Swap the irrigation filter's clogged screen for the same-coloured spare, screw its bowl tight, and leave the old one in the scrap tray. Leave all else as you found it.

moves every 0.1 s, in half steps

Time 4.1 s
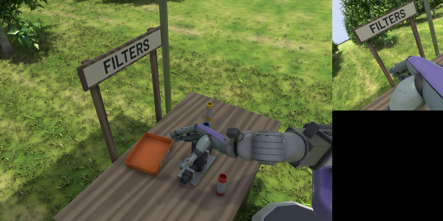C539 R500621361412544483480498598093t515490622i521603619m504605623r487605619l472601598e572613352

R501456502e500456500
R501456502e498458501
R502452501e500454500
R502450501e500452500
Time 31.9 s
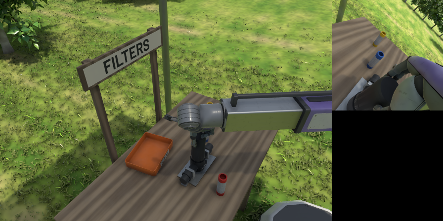C539 R521665411500600500556500583052t515515622i524582623m506581623r492532578l482532570e534616387

R502498501t503531491i499485499m499482495l502499496
R502498501500476500500t503531491i499484499m499481495r500499496l502499496
R504498501500432500500i498484498r500499496l502500496
R504498501501392502500t503531490r500499496l501499496
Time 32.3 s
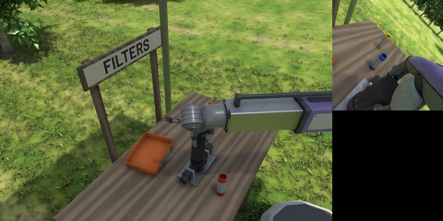C539 R521666411500600500548500588048t515517622i524580623m506580623r492530574l483531565e539616386

R504498501501374502500r500499496l501499496
R502498501501370502500t501531490r500499496l500499496
R502498501501370502500
R502498501501370502500r500499496
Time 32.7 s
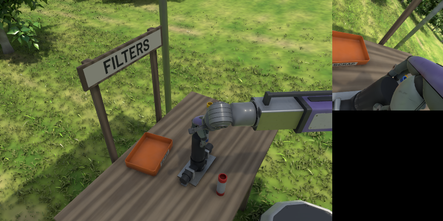C539 R522666411501600499462501592048t516517622i523580623m505580623r492529569l484530559e560616389

R502498501501370502500r500499496l500501498
R502498499501370502500
R502498499499370504500
R502498501499370504500r500500497
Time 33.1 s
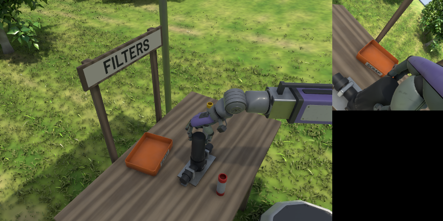C539 R522665411501600500406501533048t515517622i523580623m505580623r492528566l483531557e573616403

R502498501499372502500
R501496502499372502500
R501496502498370501500
R500498500496370501500t501516497i500493500m501491498r500500499
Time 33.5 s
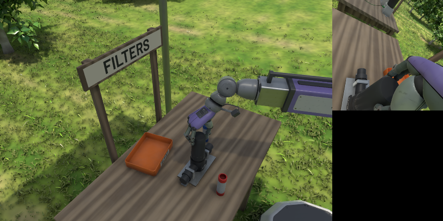C539 R522665411500600501412501453048t515517622i523580623m505580623r492528564l483531557e569616421

R500496500496370501500t500501500i500501500m500501500r500500501
R500496500496394501500t500500499r500500501
R502496499498438501500t500501500i500501500r499500500
R502498499t499501500i500501500m500501500r500500499
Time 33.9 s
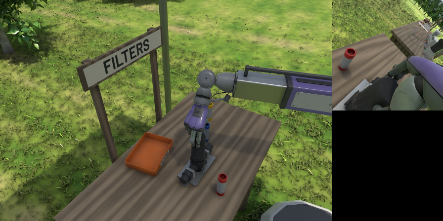C539 R521665411499600500461500408052t516514622i523581623m505581623r492528565l483531557e554616431

Rt499500500i500502500m500502500
R502498499499524498500t499498500i500504500m500504500
R502498501499568498500i500503500m500503500
R502498501500608500500t499498499i500501500
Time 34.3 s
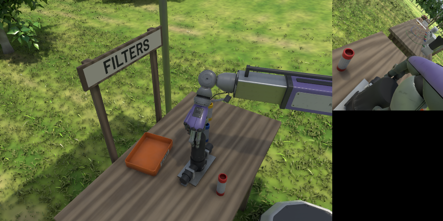C539 R521665411500600500448500415057t515512622i523584623m505584623r493528565l483531557e557616430

R504498501500626500500i500499500r500500502l500500502
R504498499501630502500t500499500r499501505
R502496499501630502500m501500500r499501505l499500509
R502496499501630504500i501500500r499502509l500500506
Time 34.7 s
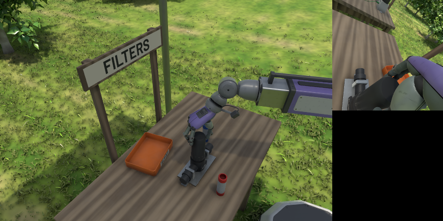C539 R522666411501600500405501470058t515511622i523584623m505584623r492528568l483531559e572616416

R502496499501630502500r500501504l500501509
R502496499501630502500r500501503
R501496502502630501500r500501503l500502505
R499496502502630501500l500501502
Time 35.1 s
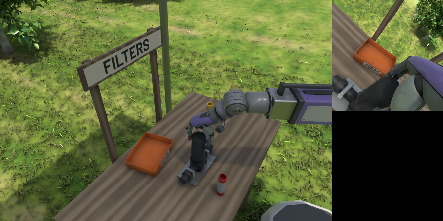C539 R522665411501600498419501558059t515510622i524584623m506584623r492530576l482531568e571616398

R499498502502632501500r499501502l500501502
R501498502502630499500l500500502
R501498502501630498500
R501496502501630498500
